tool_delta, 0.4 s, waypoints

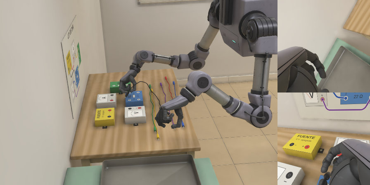R -101 835 1780, 17 77 -62, -99 15 -8, 3, tips 16 33 109, 22 60 109, 5 43 75, -11 40 67, -27 38 60. L 73 711 1174, -15 90 -41, 99 12 -10, 10, tips 16 -29 108, 22 -64 110, 5 -44 74, -11 -40 66, -27 -38 60. Base. Camera 918, -2 42 91, 100 6 0

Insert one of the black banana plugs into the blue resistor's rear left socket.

R498500503500500500497t500504500i500493500m500500500r500500500l500500499 L500500500500500500501t500500499i500501500m500500500r500500500l500500500 B500500500
